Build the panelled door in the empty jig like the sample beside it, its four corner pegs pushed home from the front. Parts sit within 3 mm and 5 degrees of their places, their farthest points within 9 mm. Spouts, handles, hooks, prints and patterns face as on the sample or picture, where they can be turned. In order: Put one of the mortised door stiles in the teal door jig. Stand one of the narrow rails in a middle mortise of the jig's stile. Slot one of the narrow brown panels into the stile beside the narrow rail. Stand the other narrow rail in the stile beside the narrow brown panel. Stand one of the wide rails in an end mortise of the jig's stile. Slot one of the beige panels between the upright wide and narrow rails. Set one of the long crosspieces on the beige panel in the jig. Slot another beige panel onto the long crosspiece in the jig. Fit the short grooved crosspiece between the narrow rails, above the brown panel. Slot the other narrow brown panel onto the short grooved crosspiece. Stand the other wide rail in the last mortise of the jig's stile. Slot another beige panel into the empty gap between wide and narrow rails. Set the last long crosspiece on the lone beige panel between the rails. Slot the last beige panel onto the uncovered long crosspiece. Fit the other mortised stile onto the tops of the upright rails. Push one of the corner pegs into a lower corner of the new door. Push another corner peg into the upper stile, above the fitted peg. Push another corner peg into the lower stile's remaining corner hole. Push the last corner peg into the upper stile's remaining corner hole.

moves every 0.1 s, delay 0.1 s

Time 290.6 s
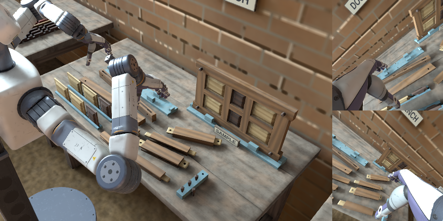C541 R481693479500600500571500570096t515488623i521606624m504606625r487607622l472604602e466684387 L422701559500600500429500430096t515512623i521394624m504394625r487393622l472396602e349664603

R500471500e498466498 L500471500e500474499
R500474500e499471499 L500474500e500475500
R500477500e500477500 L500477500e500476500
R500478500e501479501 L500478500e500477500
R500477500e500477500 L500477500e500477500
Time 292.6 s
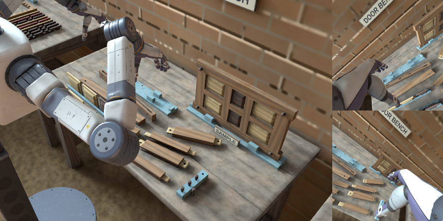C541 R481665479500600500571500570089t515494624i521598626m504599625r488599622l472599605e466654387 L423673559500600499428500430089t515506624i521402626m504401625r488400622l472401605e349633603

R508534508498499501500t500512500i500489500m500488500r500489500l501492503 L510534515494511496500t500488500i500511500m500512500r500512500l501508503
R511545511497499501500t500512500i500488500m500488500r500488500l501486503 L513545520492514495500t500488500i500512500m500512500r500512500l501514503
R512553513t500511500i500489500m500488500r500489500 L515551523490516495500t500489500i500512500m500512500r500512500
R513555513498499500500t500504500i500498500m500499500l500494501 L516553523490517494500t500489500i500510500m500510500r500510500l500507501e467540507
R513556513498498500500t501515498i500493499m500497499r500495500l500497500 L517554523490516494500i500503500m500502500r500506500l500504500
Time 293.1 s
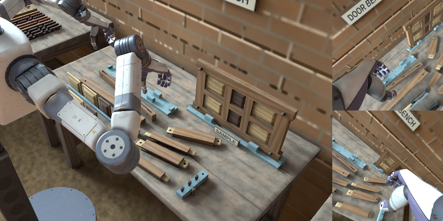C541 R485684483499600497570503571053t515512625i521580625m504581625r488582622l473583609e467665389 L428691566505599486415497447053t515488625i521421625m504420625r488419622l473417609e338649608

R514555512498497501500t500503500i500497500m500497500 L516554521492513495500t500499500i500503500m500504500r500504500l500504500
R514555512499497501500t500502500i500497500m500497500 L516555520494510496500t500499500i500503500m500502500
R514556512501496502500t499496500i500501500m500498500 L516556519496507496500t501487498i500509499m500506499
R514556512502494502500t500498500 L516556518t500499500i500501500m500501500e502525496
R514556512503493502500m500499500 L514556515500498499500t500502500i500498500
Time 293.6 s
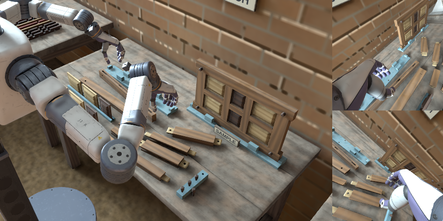C541 R492712489496600495566506575046t515517624i521577625m504579625r488578622l473580609e466677392 L436718576508596474407498464034t516477624i521429625m504426625r488424622l473422609e330666608

R514555512504492503500 L514556512504493501500
R514556511505491503500 L513557510506488502500i500498500
R514555511506490504500 L513557509508484503500
R514556511506489504500 L511555507509483504500e524531484
R515555512507489505500 L510550505508486503500e523527484
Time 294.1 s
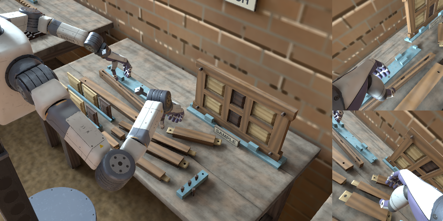C541 R498739495491600501553504585047t515516624i521578625m504578625r488578622l473580609e462691396 L442746582508598483414499449042t515482624i521425625m504425625r488424622l473422609e337680603

R513553510506490504500 L507539504506490502500
R510548508505492503500 L503527503
R506536505503495501500 L500513501
R503523503 L499505500
R501512501
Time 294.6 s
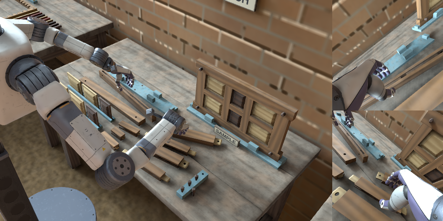C541 R503762499484598507541500591047t515516624i521578625m504578625r488578622l473580609e459703404 L445760584507599490420500440042t515482624i521425625m504425625r488424622l473422609e344689598

L500500500
R500501499500500500500
hold
hold
L500502500
R500500500 L500505500
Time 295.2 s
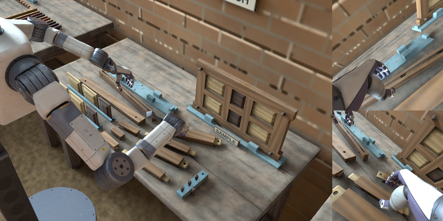C541 R503764499484599507541500591047t515516624i521578625m504578625r488578622l473580609e459704405 L445761584507599490420500440042t515482624i521425625m504425625r488424622l473422609e344689598

L500510500
L500513500
L500516500
L500516499
L500513500
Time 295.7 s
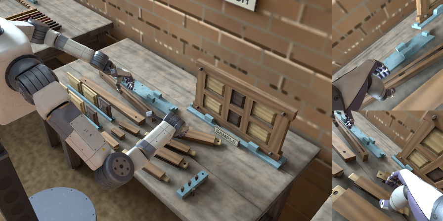C541 R503764499484599507541500591047t515516624i521578625m504578625r488578622l473580609e459704405 L445765584507599490420500440042t515482624i521425625m504425625r488424622l473422609e345692596

L500508500499500499500
L500504500
hold
hold
Lt500495500i500505500m500505500r500505500l500505500
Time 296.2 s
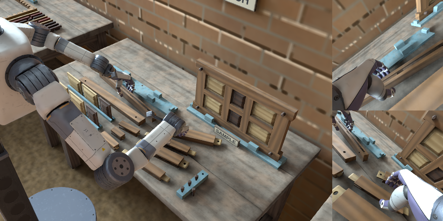C541 R503764500484599507541500591047t515516624i521578625m504578625r488578622l473580609e459704405 L445769583508599490420500440042t515482624i521425625m504425625r488424622l473422609e345694595

hold
Lt500495500i500505500m500505500r500505500l500505500
Lt500496500i500505500m500505500r500505500l500505500
Lt500496500i500505500m500505500r500505500l500505500
Lt500496500i500505500m500505500r500505500l500505500
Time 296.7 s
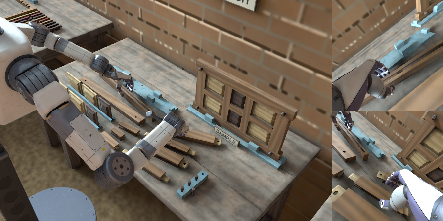C541 R503764500484599507541500591047t515516624i521578625m504578625r488578622l473580609e459704405 L445769583508599490420500440028t515475624i521432625m504432625r488432622l473429609e345694595

Lt500496500i500505500m500505500r500505500l500505500
Lt499500500i500501500m500505500r500505500l500505500
Lt500495499i500502499m500501499r500505500l500506500
Lt501486496i500506498m500502498
Lt502477493i500510497m500504498r500503499
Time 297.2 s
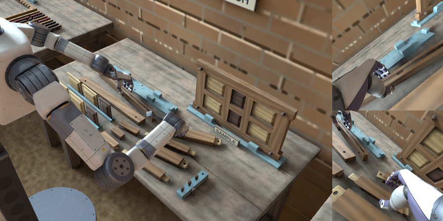C541 R503764499484599507541500591047t515516624i521578625m504578625r488578622l473580609e459704405 L445769583508599490420500440023t515474625i521436625m504436625r487438622l472438609e345694595

Lt502476492i499511497m500505498r500504498
Li499512497m500506498
Ll500502500
Li500512496
hold
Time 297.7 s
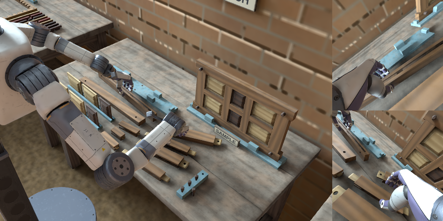C541 R503764499484599507541500591047t515516624i521578625m504578625r488578622l473580609e459704405 L445769583508599490420500440020t516472624i521436626m504437625r487438622l472439609e345694595

hold
hold
hold
hold
hold
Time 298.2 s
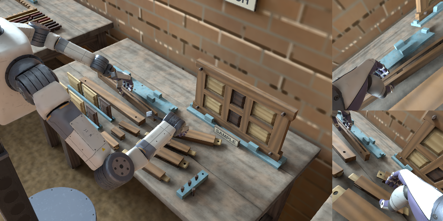C541 R503764499484599507541500591047t515516624i521578625m504578625r488578622l473580609e459704405 L445769583508599490420500440020t516472624i521436625m504437625r487439622l472440609e345694595

hold
L500496500
L500491500t500478493r501503499l501500500
L500481501e500488507
L501474501
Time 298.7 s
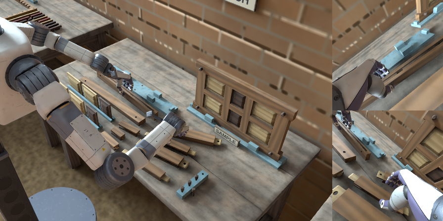C541 R503764500484599507541500591047t515516624i521578625m504578625r488578622l473580609e459704405 L445767584508599490420500440020t516472624i521436625m504437625r487439622l473440609e344693595

L505469504
L511470509500499500500
L521477520500498501500
L529487527500497501500
L532495530e527493493
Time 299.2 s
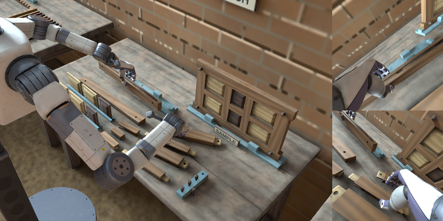C541 R503764499484599507541500591047t515516624i521578625m504578625r488578622l473580609e459704405 L450755589508599490421500438020t516472624i521436625m504437625r488438622l473440609e347687598

L529500527500498500500e525494492
L520503519e519497493
L511503510t499478493e511500495
L504502504e504501497
Le501501499
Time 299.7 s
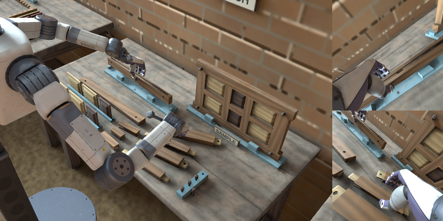C541 R503764500484599507541500591047t515516624i521578625m504578625r488578622l473580609e459704405 L460756599507599489423499437020t516472624i521436625m504437625r488438622l473440609e357685595

hold
hold
hold
L500502500500500499500
L500505499
L500507499500500499500
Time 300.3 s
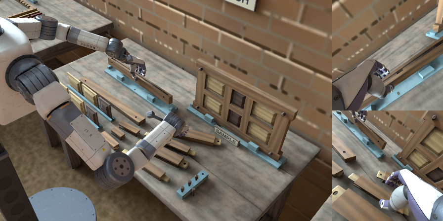C541 R503764500484599507541500591047t515516624i521578625m504578625r488578622l473580609e459704405 L461756599508599490423500437021t516472624i521436625m504437625r488438622l473440609e357685595

L500507499
L500508500
L500508500
L500508500
L499508500
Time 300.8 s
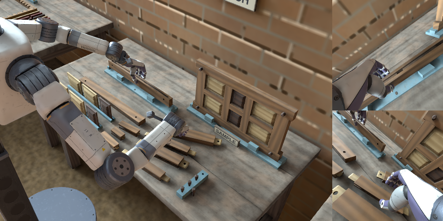C541 R503764500484599507541500591047t515516624i521578625m504578625r488578622l473580609e459704405 L461761599509599490423500437021t516472624i521436625m504437625r488438622l473440609e358688593

L499508500
L500507500
L500507500
L500506499
hold
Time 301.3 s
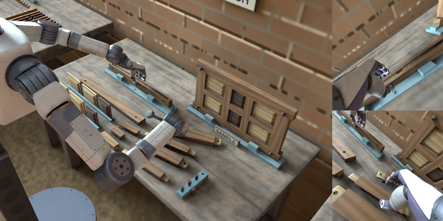C541 R503764500484599507541500591047t515516624i521578625m504578625r488578622l473580609e459704405 L460765599509599490423500437021t516472624i521436625m504437625r488438622l473440610e358690592

hold
L500500500
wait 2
R500502500 Lt499489497i500506498m500503499r500501500
R500505500 Lt500501500i500501500m500501500r500501500
R500510500 Lt500502500i500498500m500498500r500498500l500498500
R500514499 Lt500504500i500496500m500496500r500496500l500495500
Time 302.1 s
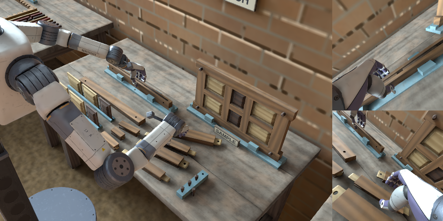C541 R503764500484599507541500591047t515516624i521578625m504578625r488578622l473580609e458704406 L461765599509599490423500437022t516473624i521436625m504437625r488438622l473440610e358690592

R499517499 Lt500507500i500491500m500491500r500488500l499486500
R499516499501500500500 L500501500t499506500i500493500m500492500r500490500l500487500
R499513500 Lt499503500
R500508500
R500504500
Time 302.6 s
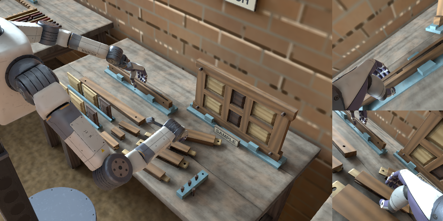C541 R503772499484598508541499591047t515516624i521578625m504578625r488578622l473580609e457707407 L461766599509599490423500437038t515480624i521427625m504427625r488427622l473425610e358690592

hold
hold
Rt500505500i500495500m500495500r500495500l500495500
hold
Rm500495500r500495500l500495500
Rt500504500i500496500m500495500r500495500l500495500
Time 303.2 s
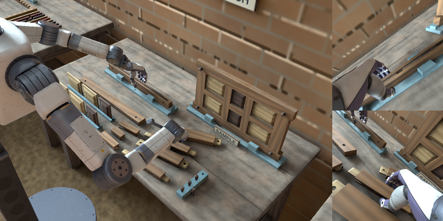C541 R503773499484598508541499591040t515519624i521574625m504574625r488575622l473576609e456708407 L461766599509599490423500437038t515480624i521427625m504427625r488426622l473425610e358690592

Ri500496500m500495500r500495500l500495500
Rt500504500i500496500m500495500r500495500l500495500
Rt500499500i500499500m500495500r500495500l500495500
Rt500503500m500499500
Rt501511498i500496499m500499499
